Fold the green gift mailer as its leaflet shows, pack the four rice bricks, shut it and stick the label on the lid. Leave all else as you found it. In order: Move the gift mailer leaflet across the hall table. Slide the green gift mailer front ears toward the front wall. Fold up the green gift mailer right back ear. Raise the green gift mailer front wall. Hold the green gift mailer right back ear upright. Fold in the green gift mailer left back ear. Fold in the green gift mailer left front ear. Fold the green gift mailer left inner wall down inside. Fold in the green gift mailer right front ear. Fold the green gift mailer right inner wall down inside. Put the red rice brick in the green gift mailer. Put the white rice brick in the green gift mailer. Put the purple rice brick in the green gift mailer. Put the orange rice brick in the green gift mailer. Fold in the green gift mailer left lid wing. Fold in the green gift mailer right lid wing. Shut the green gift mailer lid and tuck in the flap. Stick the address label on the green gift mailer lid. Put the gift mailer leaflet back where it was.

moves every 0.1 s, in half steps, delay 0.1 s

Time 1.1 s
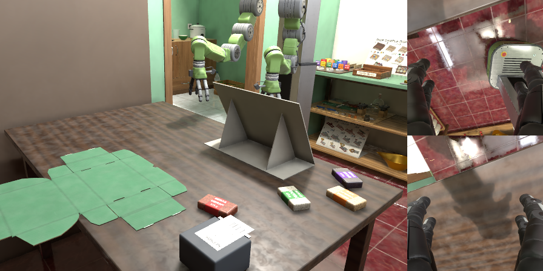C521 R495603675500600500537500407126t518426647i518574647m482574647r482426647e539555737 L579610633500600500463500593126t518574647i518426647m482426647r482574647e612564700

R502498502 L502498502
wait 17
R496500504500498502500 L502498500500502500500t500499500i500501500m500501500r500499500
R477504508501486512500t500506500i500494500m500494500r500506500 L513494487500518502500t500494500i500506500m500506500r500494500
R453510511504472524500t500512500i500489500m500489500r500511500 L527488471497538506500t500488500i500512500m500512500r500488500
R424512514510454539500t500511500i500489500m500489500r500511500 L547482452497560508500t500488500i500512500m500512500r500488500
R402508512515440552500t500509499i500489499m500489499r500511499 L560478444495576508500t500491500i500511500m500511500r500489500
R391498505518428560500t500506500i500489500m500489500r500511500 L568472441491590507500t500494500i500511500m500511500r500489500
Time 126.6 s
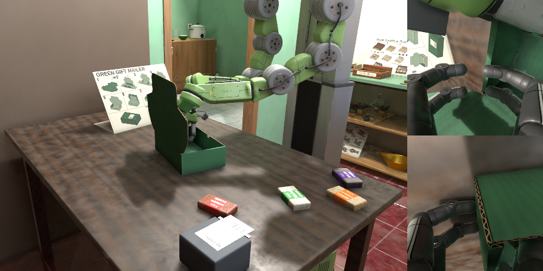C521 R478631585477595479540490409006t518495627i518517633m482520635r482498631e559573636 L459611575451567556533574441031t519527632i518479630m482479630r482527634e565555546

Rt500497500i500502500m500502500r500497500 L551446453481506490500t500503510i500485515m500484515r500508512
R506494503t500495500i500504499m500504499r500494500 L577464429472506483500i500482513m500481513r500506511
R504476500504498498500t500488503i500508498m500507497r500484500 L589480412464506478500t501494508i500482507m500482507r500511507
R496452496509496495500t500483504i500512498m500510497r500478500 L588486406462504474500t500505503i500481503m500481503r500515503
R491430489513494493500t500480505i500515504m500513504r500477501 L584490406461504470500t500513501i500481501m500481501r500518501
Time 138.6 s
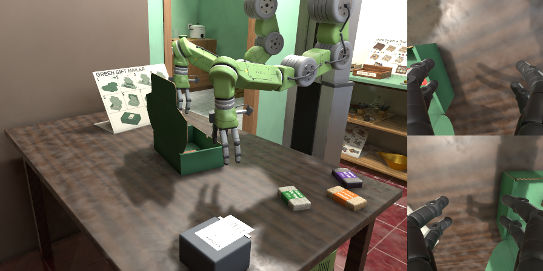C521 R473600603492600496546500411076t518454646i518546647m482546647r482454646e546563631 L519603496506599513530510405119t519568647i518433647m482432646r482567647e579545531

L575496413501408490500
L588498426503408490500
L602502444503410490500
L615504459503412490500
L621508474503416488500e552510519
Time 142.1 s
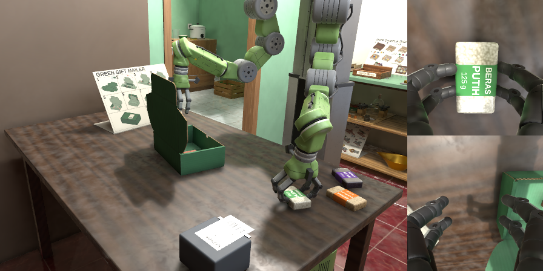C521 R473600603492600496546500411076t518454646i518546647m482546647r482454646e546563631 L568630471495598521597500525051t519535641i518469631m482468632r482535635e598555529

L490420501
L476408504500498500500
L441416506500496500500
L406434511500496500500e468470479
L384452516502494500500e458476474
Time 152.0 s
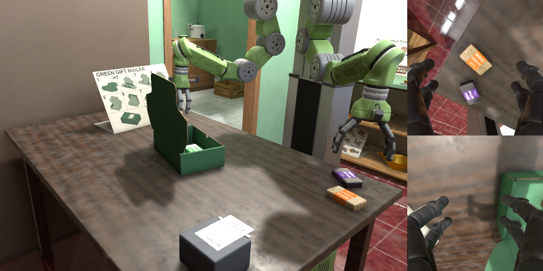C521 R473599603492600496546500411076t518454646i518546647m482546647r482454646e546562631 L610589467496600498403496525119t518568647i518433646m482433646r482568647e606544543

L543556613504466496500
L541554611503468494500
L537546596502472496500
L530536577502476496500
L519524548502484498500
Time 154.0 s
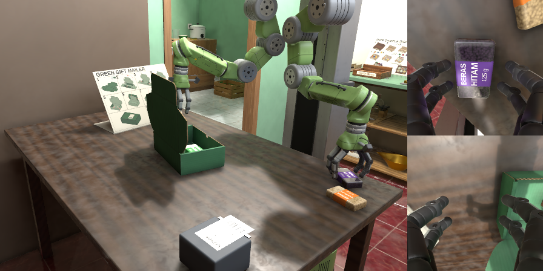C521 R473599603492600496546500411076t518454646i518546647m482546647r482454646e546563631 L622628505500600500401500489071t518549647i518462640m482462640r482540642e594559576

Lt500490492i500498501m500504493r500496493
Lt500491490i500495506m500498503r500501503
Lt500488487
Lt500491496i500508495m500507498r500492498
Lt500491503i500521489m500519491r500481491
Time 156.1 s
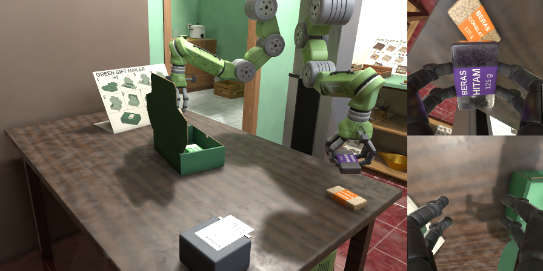C521 R469600610492600496546500411076t518454646i518546647m482546647r482454646e544563632 L610607483500599514402498519051t518534641i518466634m482468631r482535634e605551551

R488498523e494496503 L389476441515566508500
Re498498500 L376482471511572507500
L373488505507572507500
L372494529503572508500
L377498548501568510500
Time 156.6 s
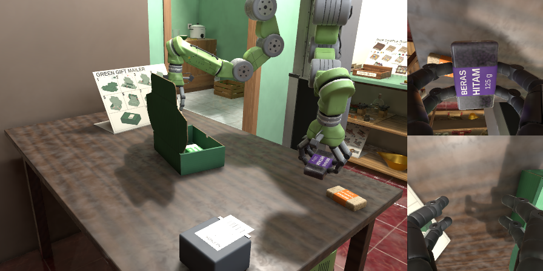C521 R467599614492600496546500411076t518454646i518546647m482546647r482454646e542562633 L581602470509596525428488569051t518533641i518466634m482468631r482535634e599547528

L380498558501566510500
L383500569501564510500
L388500575501562510500
L397502584501556510500
L404502593499552510500e483500528
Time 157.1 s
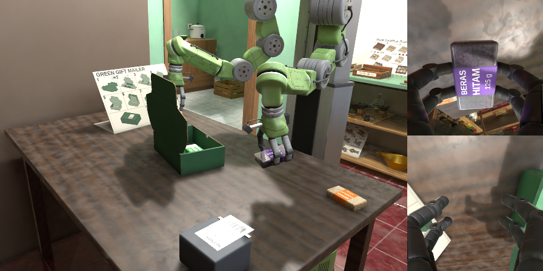C521 R467599614492600496546500411076t518454646i518546647m482546647r482454646e543562633 L551602485516597519479484597051t518533641i518466634m482468631r482535634e591547532

L410502599499548512500e487500531
L413502602499546512500
L415504604499544512500
L417504604499544512500
L415502604499544512500
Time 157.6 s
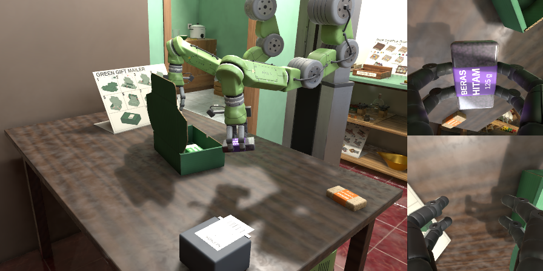C521 R467599614492600496546500411076t518454646i518546647m482546647r482454646e543562633 L527603509515598510523486596051t518533641i518466634m482467631r482535634e586548538

Re498498500 L415502604499546512500e462514520
L417502602499546512500
L417504602501544512500
L415502604501544512500
L415502602499544512500t500480492i500526492r500472488
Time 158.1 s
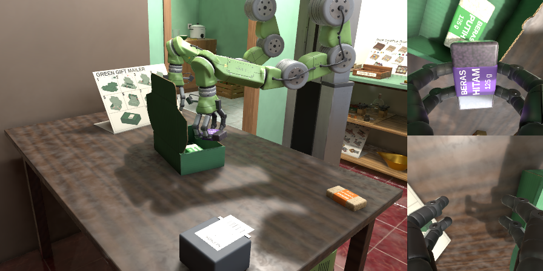C521 R466599614492600496546500411076t518454646i518546647m482546647r482454646e543562633 L505604534510599504560491580051t518533641i518466634m482467631r482535634e575550544

L415502602499546512500
L420506598499544512500
L431524586499538512500
L449546563501528510500
L475570534501516506500
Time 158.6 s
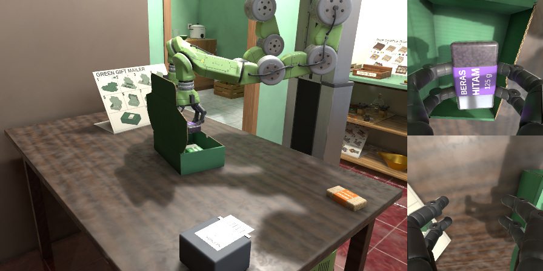C521 R466600614492600496546500411076t518454646i518546647m482546647r482454646e543562633 L484606559503600500586498552051t518533640i518465635m482467631r482535634e559548553

L491582509
L502582498
L502572496
L502554496
L502538496
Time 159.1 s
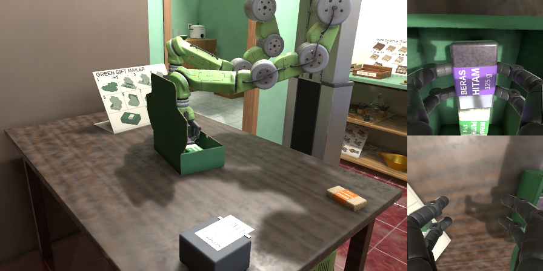C521 R466600614492600496546500411076t518454646i518546647m482546647r482454646e543562633 L480626564502600500589498545051t518533640i518465635m482467631r482535634e555553555

L502520496500500504500
hold
hold
hold
Lt500488498i500519495m500518496r500480494
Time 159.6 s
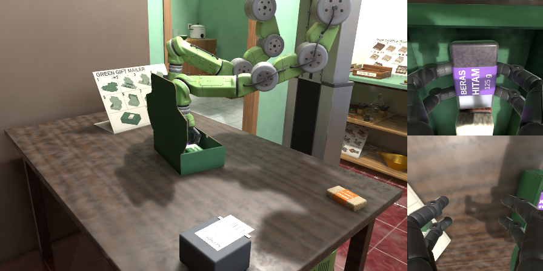C521 R467599614492600496546500411076t518454646i518546647m482546647r482454646e543562633 L480630564500600500589500545051t518533640i518465635m482467632r482534634e556555554

Lt500496499i500506499m500506499r500494499
Lt500501501i500500501m500500501r500500501
Lt500501502i500499502m500499502r500501502
Lt500501502i500499503m500499503r500501503
Lt500502503i500499504m500499504r500502504
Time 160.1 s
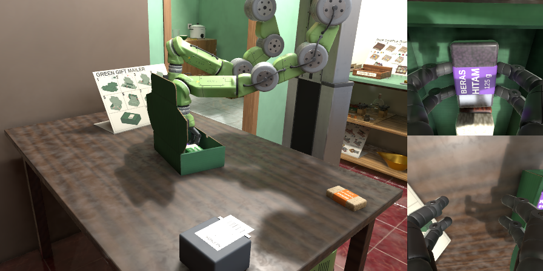C521 R466600614492600496546500411076t518454646i518546647m482546647r482454646e543562633 L480630563500600500589500546056t518535641i518463636m482465634r482536636e556555554

Lt500507506i500495509m500493511r500506509
Lt500513506i500488510m500489512r500511509
Lt500516503i500485506m500484508r500514506
Lt500522500i500483502m500483503r500516503
Lt501527497i500483499m500482500r500517500
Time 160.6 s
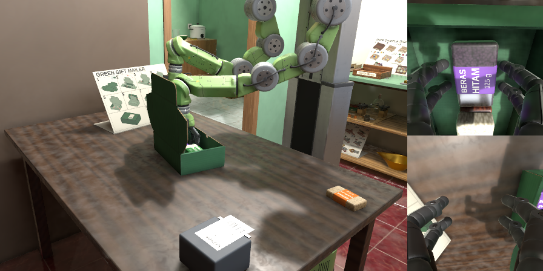C521 R466600614492600496546500411076t518454646i518546647m482546647r482454646e543562633 L480630563500600500589500546078t518545648i518451647m482453647r482548646e555554554

Lt501524496i500484499m500485500r500515500
Lt500509499i500487499
Lt500499501i500494500
Li500499500
Lt500496501i500502500
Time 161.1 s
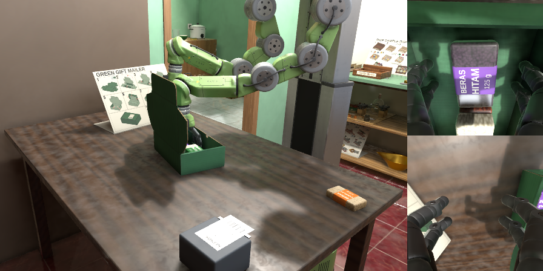C521 R466600614492600496546500411076t518454646i518546647m482546647r482454646e543562633 L480630563500600500589500546124t519570646i518430646m482433647r482567647e556555554

Lt500498500
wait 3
L502492500
Re498498500 L502468500e502500500
L502440500e504494498
Re496504500 L502418498e504482498
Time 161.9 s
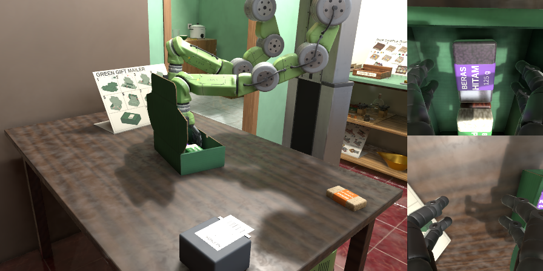C521 R466600614492600496546500411076t518454646i518546647m482546647r482454646e543562633 L480626564500600500589500546119t519567647i518432646m482433647r482567647e556555554

L505406492e502476496
L519410474
L533424449
L552454419500498498500
L565476398
